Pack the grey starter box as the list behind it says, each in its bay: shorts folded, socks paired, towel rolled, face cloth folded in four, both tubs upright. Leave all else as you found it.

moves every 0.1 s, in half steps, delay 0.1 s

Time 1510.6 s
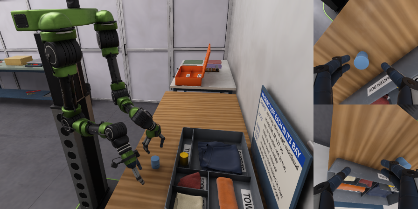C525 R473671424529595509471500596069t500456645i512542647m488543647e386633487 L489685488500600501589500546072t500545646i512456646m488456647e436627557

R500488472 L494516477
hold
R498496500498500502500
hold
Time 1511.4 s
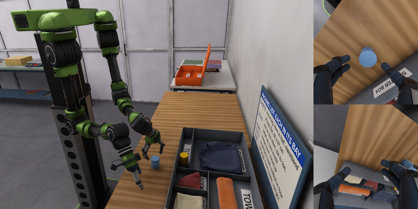C525 R473670419524597508471500596069t500456645i512542647m488543647e389633485 L488690484500600500589500546072t500545646i512456646m488456647e437625554

L503536506
L501534504
L498534502
L498528502
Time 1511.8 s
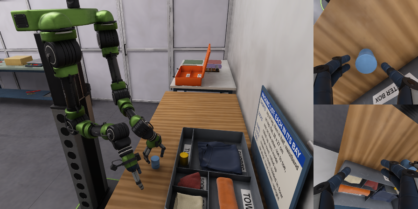C525 R473670419524597508471500596069t500456645i512542647m488543647e389633485 L489697484500600500589500546072t500545646i512456646m488456647e437625553

L498520502
hold
L498504502
hold
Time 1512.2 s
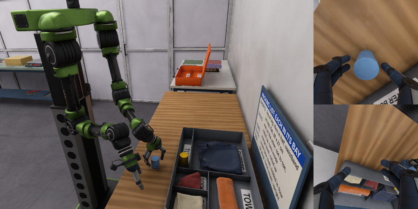C525 R473670419525597508471500596069t500456645i512542647m488543647e389633485 L489701484500600500589500546072t500545646i512456646m488456647e437625552

hold
hold
Lt500496500i500504500m500504500
Lt500488500i500512500m500512500
Lt500488500i500512500m500512500
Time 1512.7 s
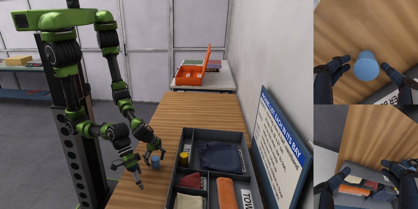C525 R473670419525597508471500596069t500456645i512542647m488543647e389633485 L489701484500600500589500546064t500541646i512460647m488460647e437625552

Lt500488500i500512500m500512500
Lt500496500i500503500m500503500
Lt500488497i500509498m500509498
Lt500479493i500516496m500516496
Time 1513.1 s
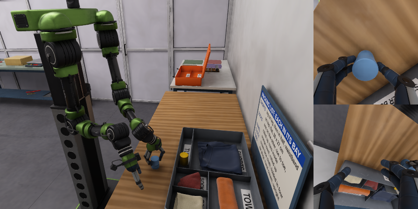C525 R473670419525597508471500596069t500456645i512542647m488543647e389633485 L489701484500600500589500546044t500530645i512470646m488470646e437625552

Lt500481494
Lt500487497i500512498m500512498
Lt500489498i500511498m500511498
Lt500490498i500510498m500510498
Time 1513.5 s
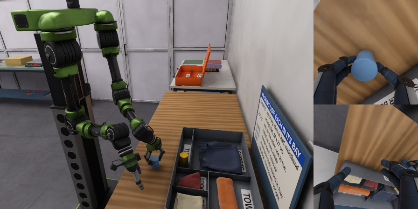C525 R473670419525597508471500596069t500456645i512542647m488543647e389633485 L489701484500600500589500546040t500528645i512471646m488471646e437625552

Li500509498m500509498
L500498502t500490498m500508499
Lt500491498i500508499
Li500507499m500507499
Lt500492498
hold
Lt500493499i500507499m500506499
hold
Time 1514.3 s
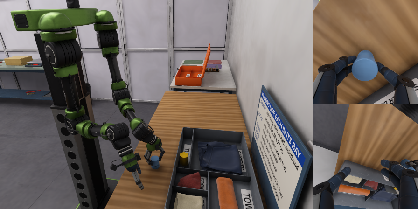C525 R473670419525597508471500596069t500456645i512542647m488543647e389633485 L489701484500600500589500546041t500529645i512471646m488471647e438625552

Li500506499
hold
Lt500493499
Lt500494499i500505499m500505499
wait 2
L498486502t500494499i500504499m500504499
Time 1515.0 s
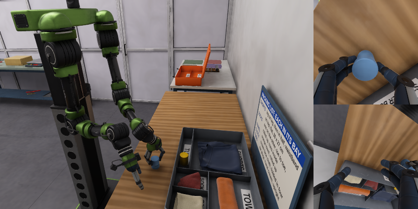C525 R473670419525597508471500596069t500456645i512542647m488543647e389633485 L489701484500600500589500546041t500530645i512471647m488471647e438625552

L498472502
L504454510500498500500t500495499
L511444519500494500500
L524438535500488500500
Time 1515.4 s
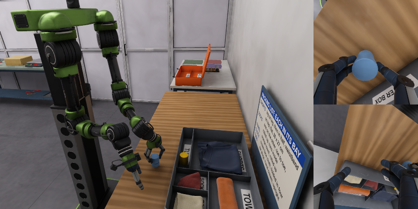C525 R473670419525597508471500596069t500456645i512542647m488543647e389633485 L490694485500600500588500547042t500529645i512471647m488471647e437625554

L535440545500484500500
L543442554500480500500
L543446558502478500500
L546450560502476500500
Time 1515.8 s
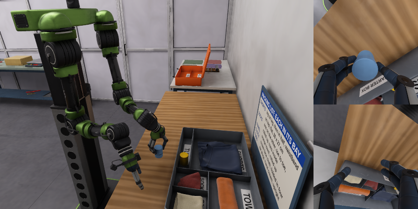C525 R473670419525597508471500596069t500456645i512542647m488543647e389633485 L497684494500600500583501556042t500529645i512471647m488471647e438627558

L552454559500474500500
L558462558500472500500
L562470557500470500500
L564476557502468500500
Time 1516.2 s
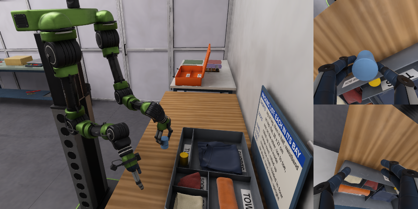C525 R473670419525597508471500596069t500456645i512542647m488543647e389633485 L507677504500600499572501570042t500529645i512471647m488471647e442627560

L566480557502468500500
L565480555502468500500
L565480553500468498500
L564486547500468498500
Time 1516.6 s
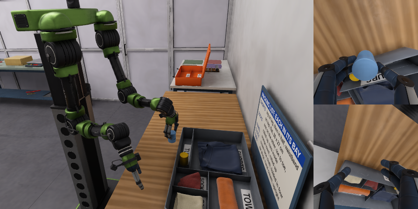C525 R473670419525597508471500596069t500456645i512542647m488543647e389633485 L519674514500600500556500583042t500529645i512471647m488471647e448625560

L565492540500468500500
L564494533500468500500
L563496529500468500500
L559498527500470500500
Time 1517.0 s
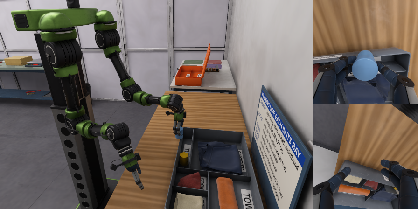C525 R473670419525597508471500596069t500456645i512542647m488543647e389633485 L531673520500600500539501592042t500529645i512471647m488471647e457621558

L553498526500472500500
L542498520500478498500
L531498515500484498500
L518498509502490498500
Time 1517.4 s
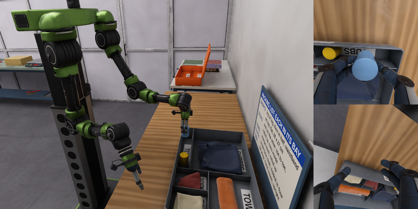C525 R473670419524597508471500596069t500456645i512542647m488543647e389633485 L540673523500600499525501597042t500529645i512471647m488471647e465616557

hold
hold
hold
hold
hold
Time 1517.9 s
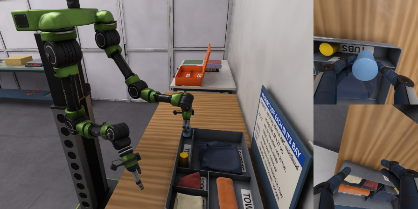C525 R473670419525597508471500596069t500456645i512542647m488543647e389633485 L541673524500600500523500597042t500529645i512471647m488471647e466616556

L500514502
L500532502
L500550502
L498558500
L498562502498500500500
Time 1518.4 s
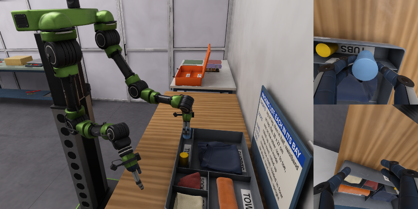C525 R473670419525597508471500596069t500456645i512542647m488543647e389633485 L541679524500600500523500597042t500529645i512471647m488471647e466615556

L496562503
L496562503
L496560501
L498546500
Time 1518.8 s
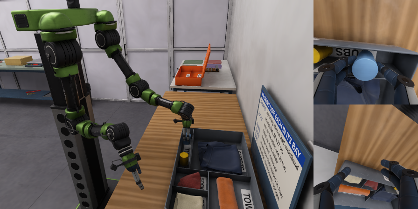C525 R473670419525597508471500596069t500456645i512542647m488543647e389633485 L541691524500600500523500597042t500529645i512471647m488471647e469613554

L498532502
L498522502
L498520502
L498516502
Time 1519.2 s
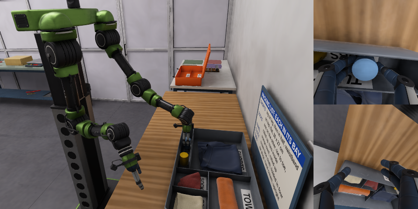C525 R473670419525597508471500596069t500456645i512542647m488543647e389633485 L541698524500600500523500597042t500529645i512471647m488471647e471611553

L498512502
hold
hold
Lt500494499i500505499m500505499
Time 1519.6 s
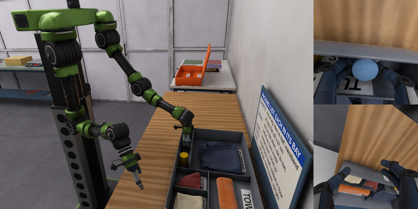C525 R473670419525597508471500596069t500456645i512542647m488543647e389633485 L541700524500600500523500597041t500530645i512471646m488471646e471610552

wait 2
Lt500497499i500503499m500503499
Lt500501500i500500501m500500501
Lt500502500i500498500m500498500
Lt500503500i500497500m500497500
L498500502t500504500i500496500m500496500
Lt500508500i500492500m500492500
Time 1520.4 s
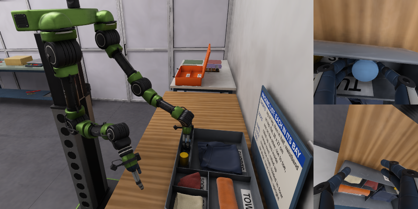C525 R473670419524597508471500596069t500456645i512542647m488543647e389633485 L541700524500600500523500597047t500533645i512469646m488468647e471610552

Lt500510500i500490500m500490500
hold
hold
hold
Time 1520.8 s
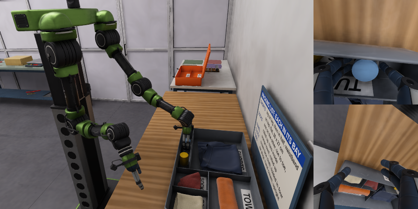C525 R473670419525597508471500596069t500456645i512542647m488543647e389633485 L541700524500600500523500597066t500542645i512459646m488459647e472610552

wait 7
L498496502
hold
hold
hold
hold
hold
hold
L496498503
hold
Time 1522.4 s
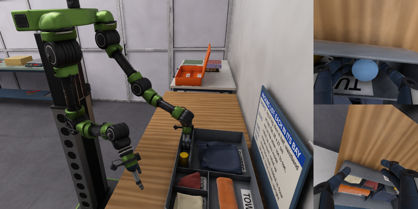C525 R473670419525597508471500596069t500456645i512542647m488543647e389633485 L541700524500600500523500597067t500542645i512459646m488459646e471610553

hold
hold
L498484502
L498470502
L498452502
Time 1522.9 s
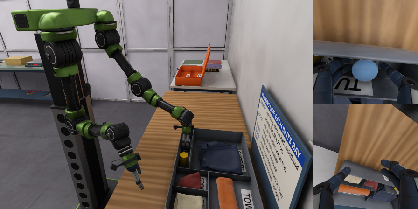C525 R473670419524597508471500596069t500456645i512542647m488543647e389633485 L541698524500600500523500597067t500542645i512459646m488459646e470611553

L496438503
L498424502
L498416502500502500500
L501414508500510500500
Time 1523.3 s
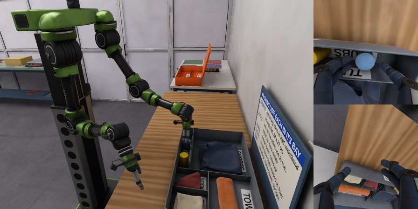C525 R473670419525597508471500596069t500456645i512542647m488543647e389633485 L541687524500600499523500597067t500543645i512459646m488459646e466615556

L502418514500518502500
L503426522500528502500
L506434525502536500500
L507442529502540500500
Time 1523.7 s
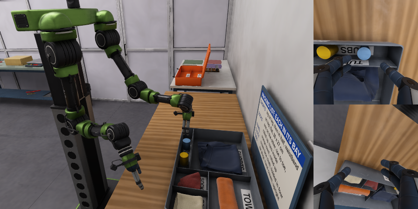C525 R473670419524597508471500596069t500456645i512542647m488543647e389633485 L542673526500600499535501594067t500543645i512459646m488459646e463618559

L507448529500540500500
L507454529500540500500
L509458529500540500500
L509462529500536500500
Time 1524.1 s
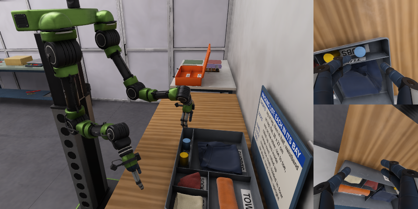C525 R473670419525597508471500596069t500456645i512542647m488543647e389633485 L543664531500600500557500582067t500543645i512459646m488459646e460621563

L508464525500532500500
L505472519500526500500
L504478515500520498500
L502488512500512498500
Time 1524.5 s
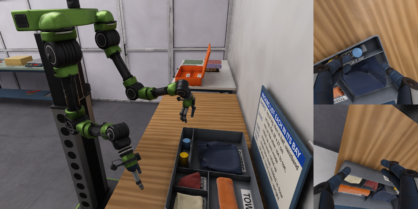C525 R473670419525597508471500596069t500456645i512542647m488543647e389633485 L545658535499600500572501570067t500543645i512459646m488459646e459622565

hold
L498498502500502500500
L498498500
hold
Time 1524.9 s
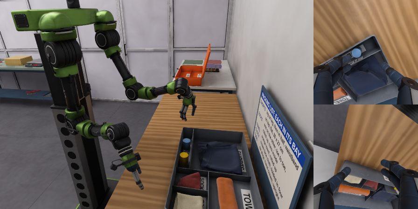C525 R473670419524597508471500596069t500456645i512542647m488543647e389633485 L545657536500600500575500567067t500543645i512459646m488459646e459622566

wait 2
Rt500492500i500508500m500508500 L492498503t500508500i500491500m500492500
R496496503t500483500i500517500m500517500 L485496504500502500500t500517500i500483500m500483500
R494494503t500478500i500524500m500523500 L475496506t500521500i500479500m500479500
R492492503t500476500i500521501m500521501 L467496509500504500500t500526500i500474500m500477501
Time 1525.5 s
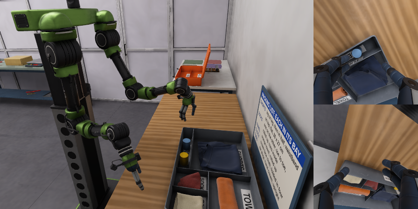C525 R473670419524597508471500596090t500446646i512553647m488553647e389633485 L544657536500600500575500566088t500553646i512448647m488448647e457623567

R492490503t500484500i500513500 L461496510500504500500
R492490503498500502500t500491499i500509499m500509499 L457494513500506500500i500490500m500489500
R492490503 L455494513500506500500i500497500m500495499
R492490503t500499500m500503499 L454494513500506500500
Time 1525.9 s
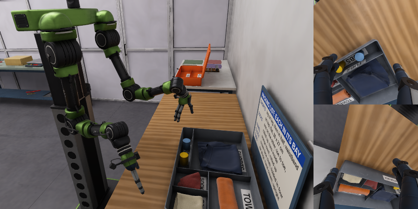C525 R472668419524597507471500596126t500426646i512572647m488572647e388633486 L537656538500600500577500564126t500575646i512426647m488428647e451626569

R492488503 L453494511
R492488503500500502500 L453494511500506502500
R492490503 L455494511
R492490503 L455494511500506500500
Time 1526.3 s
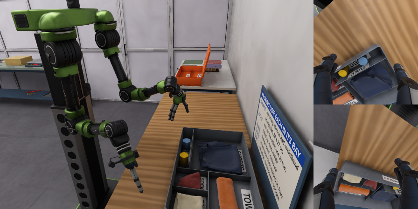C525 R471666420523597507471500596126t500425646i512574647m488574646e388633486 L529655540500600500579500561126t500575646i512425647m488426647e445629572

R492490503 L454494513500506500500
R492488503498500502500 L454494513500506500500
R492488503 L454494513
R492488503 L453494511500504500500
